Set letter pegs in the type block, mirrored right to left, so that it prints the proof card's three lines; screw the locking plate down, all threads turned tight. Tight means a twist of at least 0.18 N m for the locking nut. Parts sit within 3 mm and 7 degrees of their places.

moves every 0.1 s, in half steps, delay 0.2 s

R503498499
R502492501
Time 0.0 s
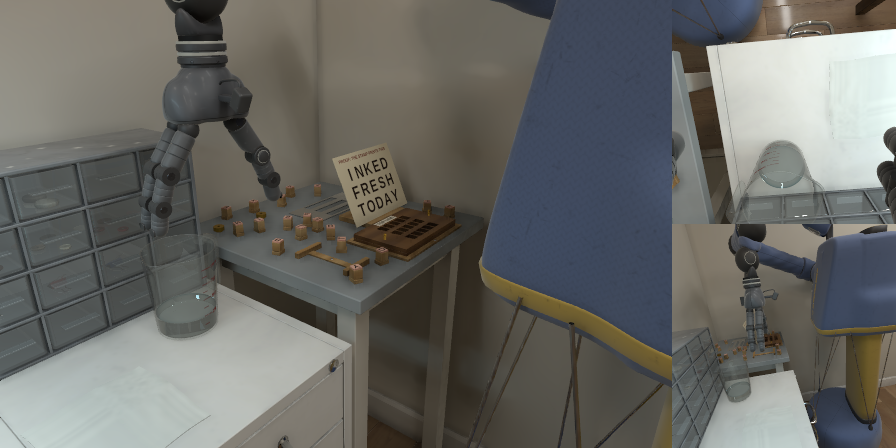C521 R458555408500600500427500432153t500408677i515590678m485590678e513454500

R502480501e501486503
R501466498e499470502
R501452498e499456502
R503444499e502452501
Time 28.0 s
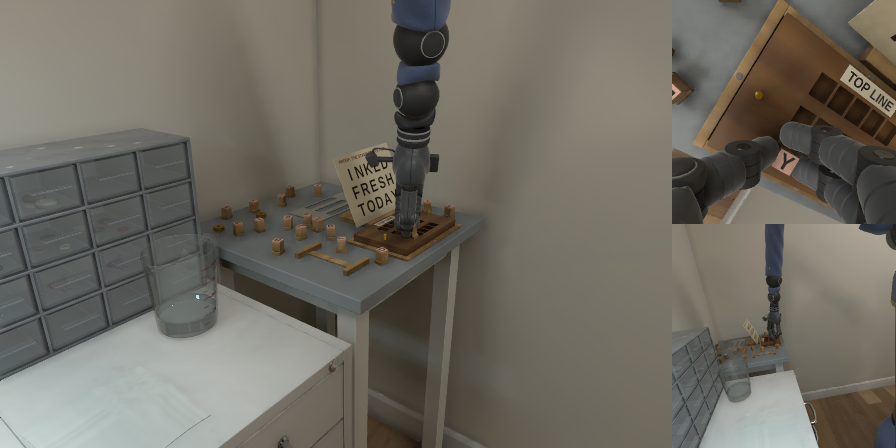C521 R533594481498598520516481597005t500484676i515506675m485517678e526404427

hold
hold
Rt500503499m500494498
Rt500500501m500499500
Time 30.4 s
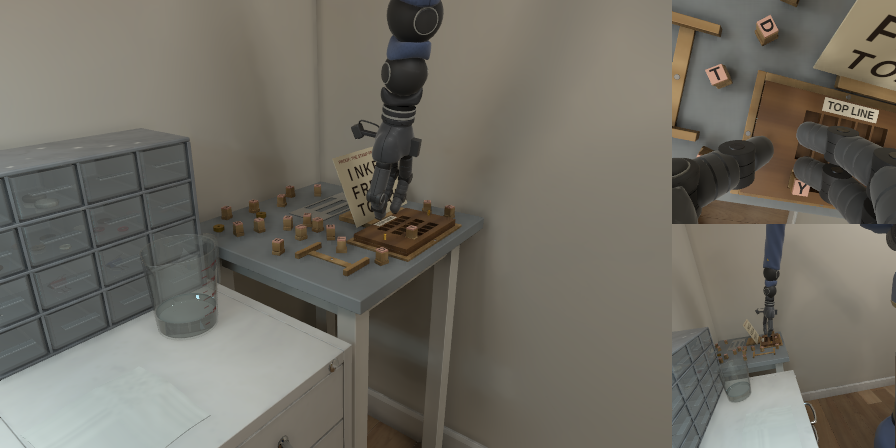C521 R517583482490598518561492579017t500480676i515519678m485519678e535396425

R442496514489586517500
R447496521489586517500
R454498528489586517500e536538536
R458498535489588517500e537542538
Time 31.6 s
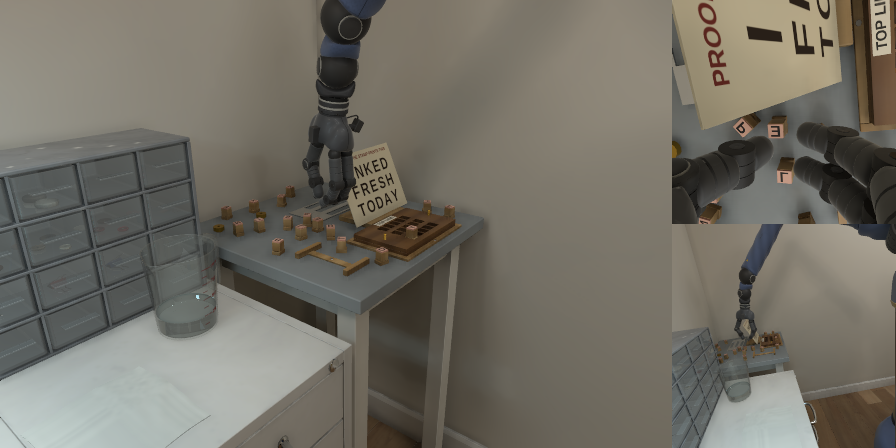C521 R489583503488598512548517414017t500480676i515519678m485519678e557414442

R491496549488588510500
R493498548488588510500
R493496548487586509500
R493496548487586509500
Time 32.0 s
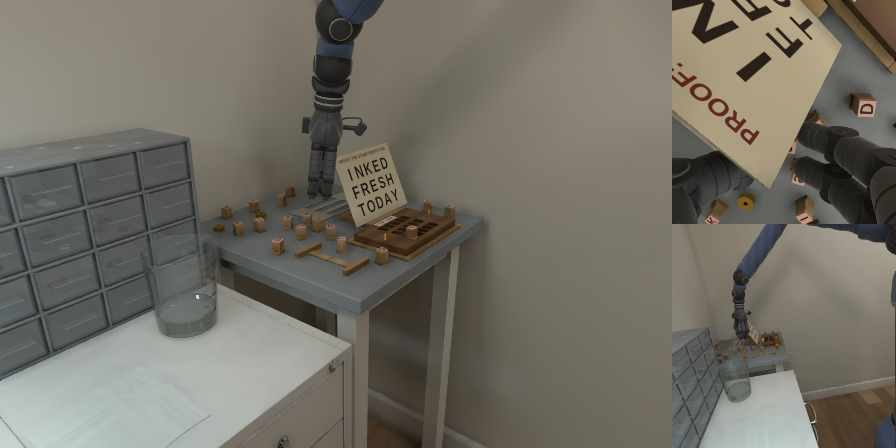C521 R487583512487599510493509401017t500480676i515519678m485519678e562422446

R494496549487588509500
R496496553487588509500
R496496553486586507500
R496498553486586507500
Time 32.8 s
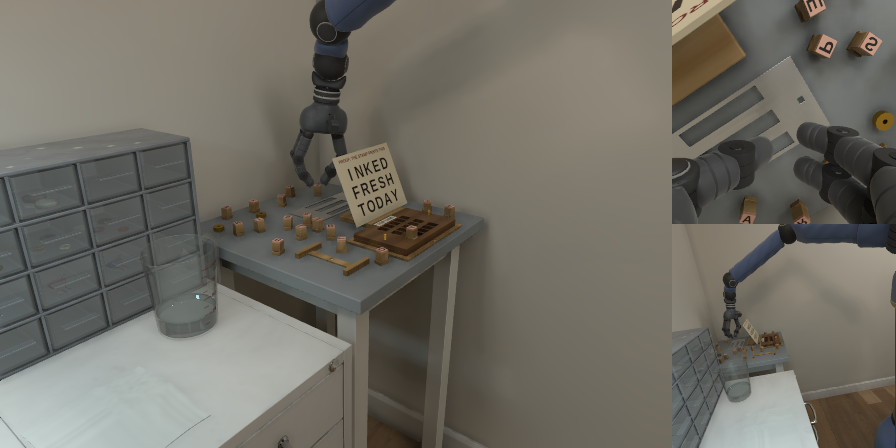C521 R485583535485599505403486482017t500480676i515519678m485519678e567445455

R497500564484586505500
R496504567483586504500
R495506565487578502500
R494506557491564501500e389578487
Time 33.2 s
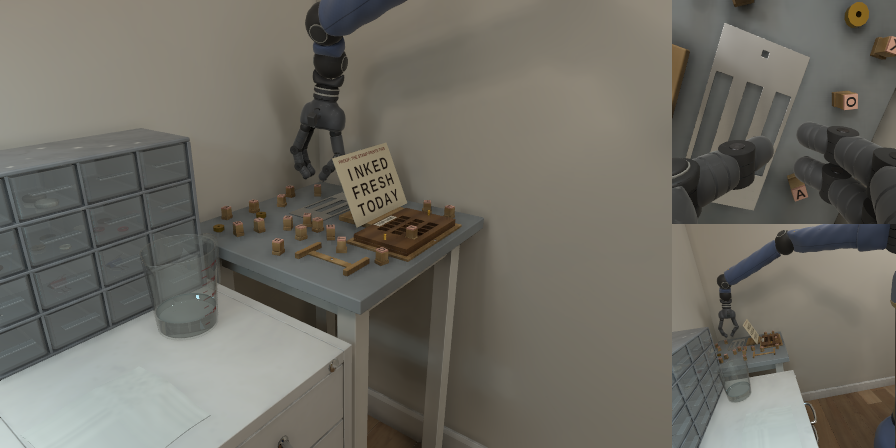C521 R484583549484599502412485545017t500480676i515519678m485519678e559459457

R495506551492554503500e400568482
R500510543494542502500e417568480
R499516532497528499500e443560487
R499518520499518498500e470544494
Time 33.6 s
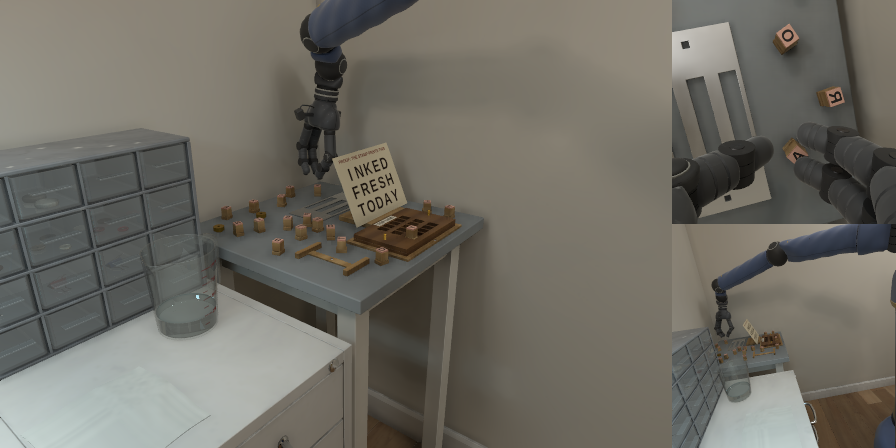C521 R483586564482598499450491586017t500480676i515519678m485519678e536477455

R502510506
R506500494503502501500
hold
hold
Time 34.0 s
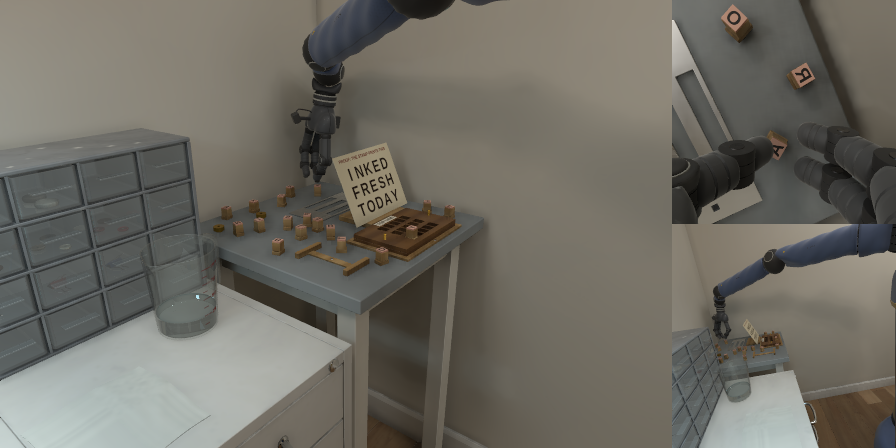C521 R482590569483599499460494591017t500480676i515519678m485519678e532482453

R507504481t500498500i500502500m500502500
R507512478503500501500
R507516478
R508516480
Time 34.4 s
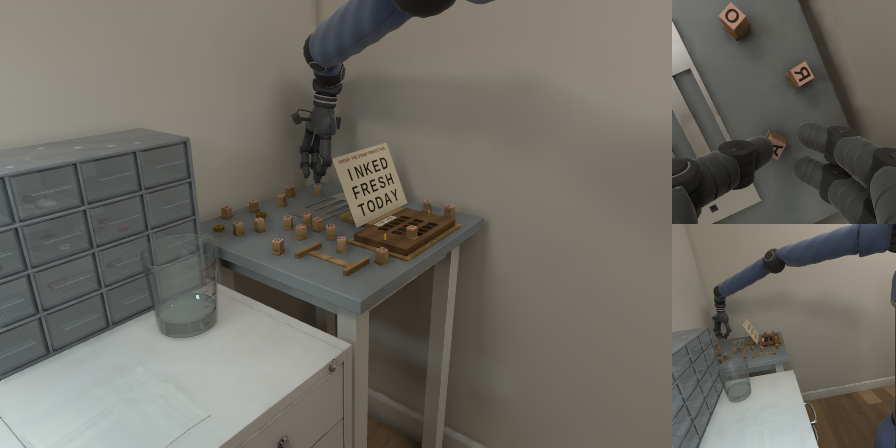C521 R482591569483599500460493591018t500480676i515520678m485519678e533481454

R505516482
R504512488
R502504489
hold
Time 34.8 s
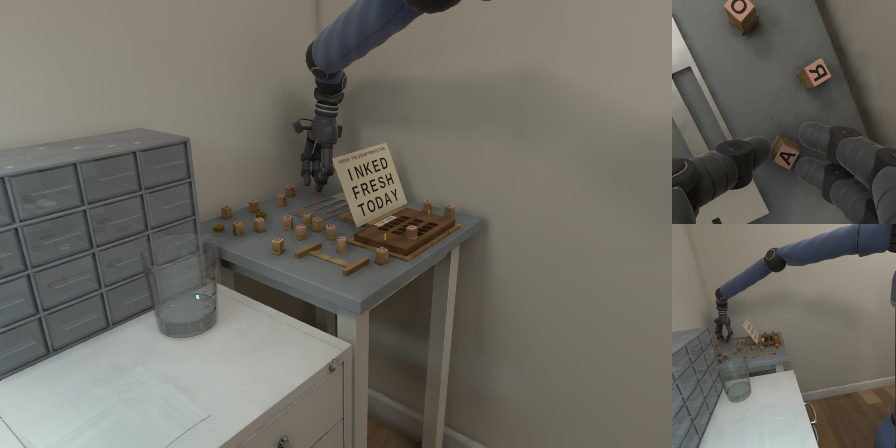C521 R483596567483598501460492591021t500478676i515521678m485521678e536480455

hold
hold
Rt500503500i500496500m500496500
Rt500504500
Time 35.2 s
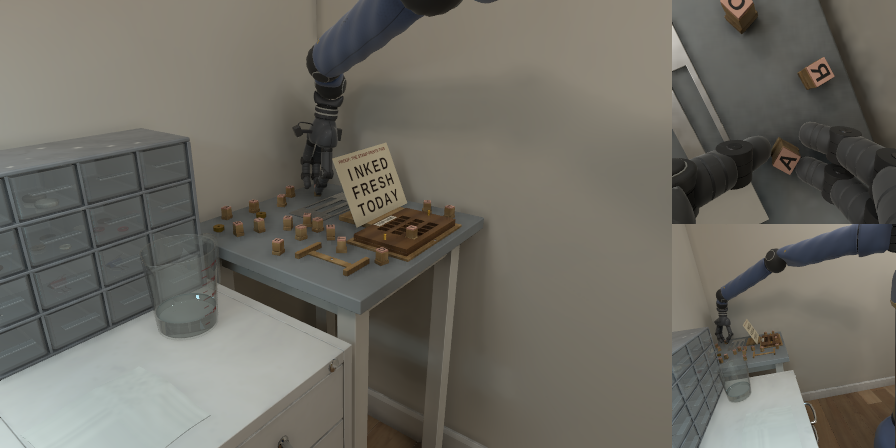C521 R483597567483598501460492591021t500478676i515521678m485521678e536481455

Ri500496500m500496500
Rt500504500i500496500m500495500
Rt500499500i500500501m500499500
Rt500509496i500493497m500493497
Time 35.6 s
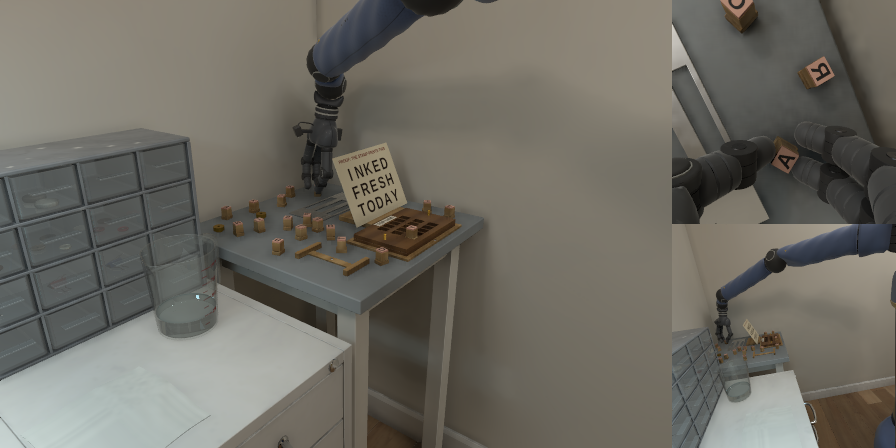C521 R483597567483598501460492591013t500482676i515517678m485517678e536481455

Rt500518492i500487494m500486494
Rt500524489i500482492m500481492
Rt500520490m500480491
R504486488t500518491m500475489
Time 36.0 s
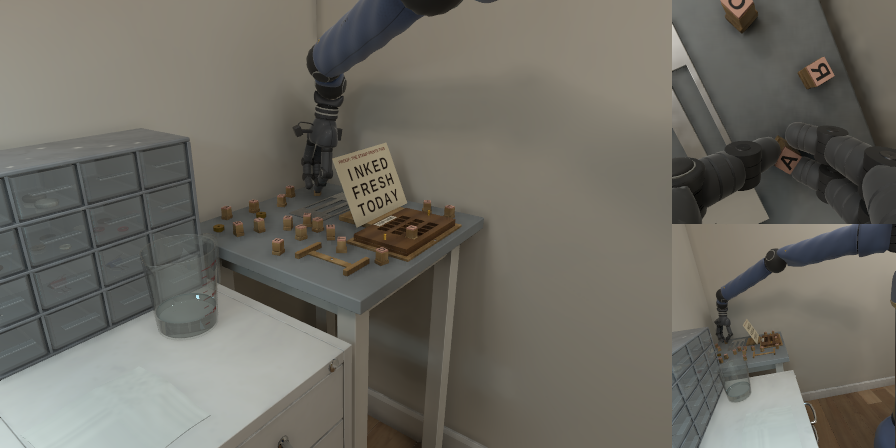C521 R483597567483598501460492591003t500487674i515507674m485517678e536481455

R505474489t500515493i500497499m500476490
R505454489502496499500t500514494i500498500m500477491e489500498
R506436487502488499500t500513494i500499500m500478491e487496494
R507424481503474498500t500512495i500500501m500479492e482494495
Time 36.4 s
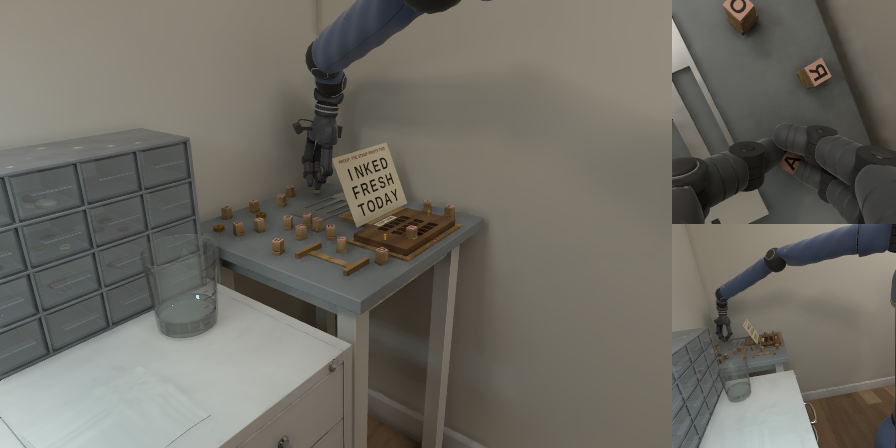C521 R483594567483599501460492591000t500489674i515501672m485518678e536480455

R512416478505460497500t500510496i500501501m500482494e476496492
R514418474505454497500t500508497i500502501m500484494e473500492
R519426471503450498500t500508497i500502501m500485494e489484495
R521434467502448496500t500506497i500503501m500486494
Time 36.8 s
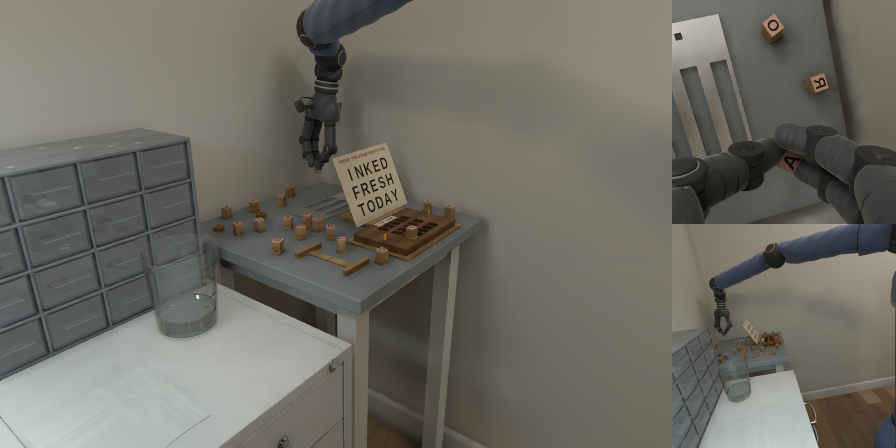C521 R484579565484599501440490579000t500488675i515502673m485518679e536475454

R528434460504442495500t500505498i500503501m500487495
R533434449504432495500i500503501
R542434444502422496500i500503501m500486495
R543444438502420496500i500502501
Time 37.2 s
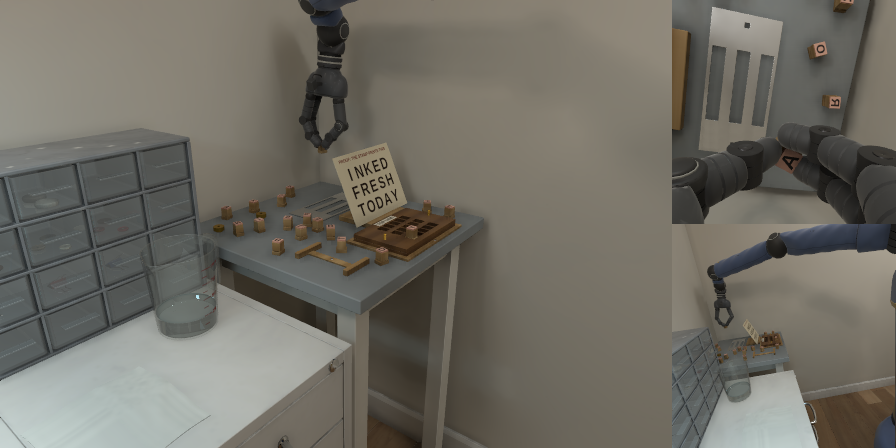C521 R489565559487599500413489548002t500487675i515505674m485518678e544462455

R543454438502420496500t500507497i500500501m500485494
R543460438501418497500t500508497i500499500
R545468437498416497500
R546474436498418497500m500486495
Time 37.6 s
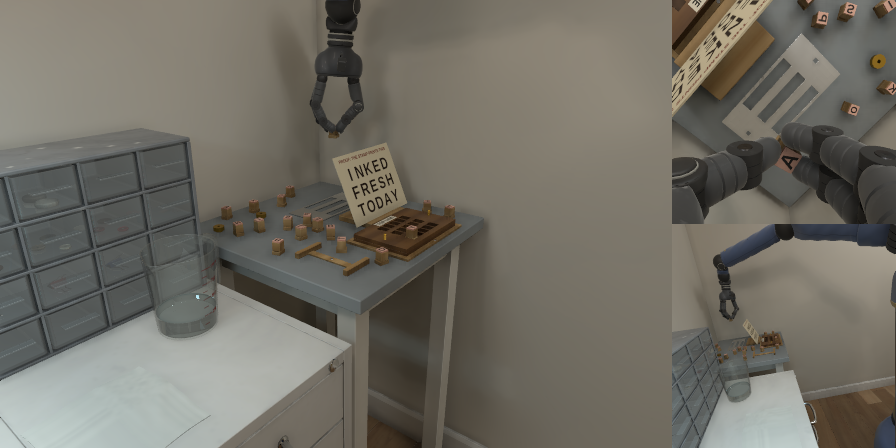C521 R497553547492600497401491491003t500486675i515507675m485517678e560440453

R546478436499418498500t500507498
R546480436497416499500t500506498i500501500
R545484434496416501500m500487495
R545490434494418499500t500506498i500502501m500489496
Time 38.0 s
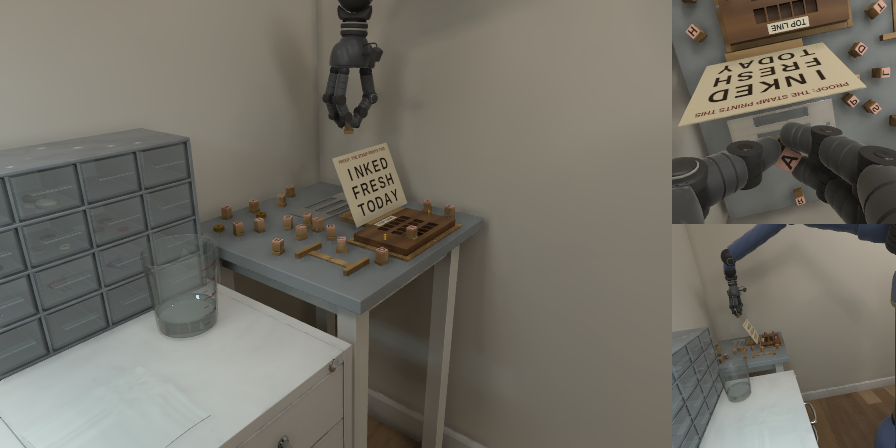C521 R507549533496600494424493435003t500486676i515506675m485517678e569422447

R546494436494418499500t500505498
R545496437494418502500m500488496
R546500436494418502500m500489496
R545508434492418503500t500505498i500501500
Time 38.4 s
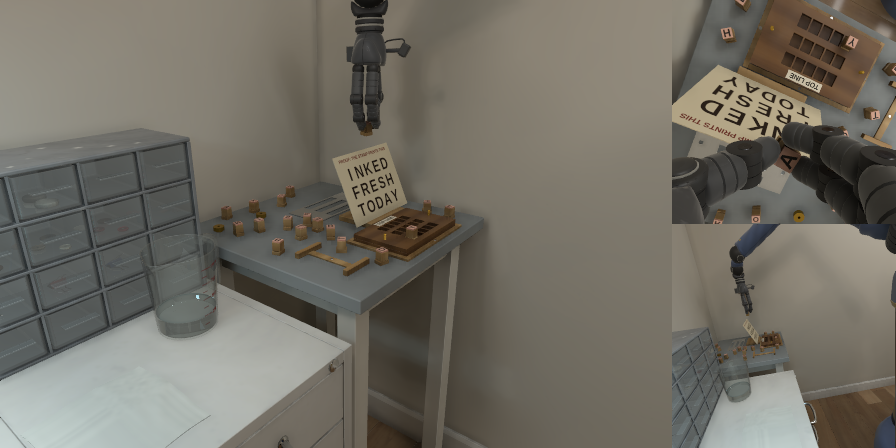C521 R517547520501600491476492403004t500485676i515507675m485517678e571407439

R545516434491420501500m500490496
R546524436489420502500
R545534437489420502500
R541548439489422505500t500506498m500489496
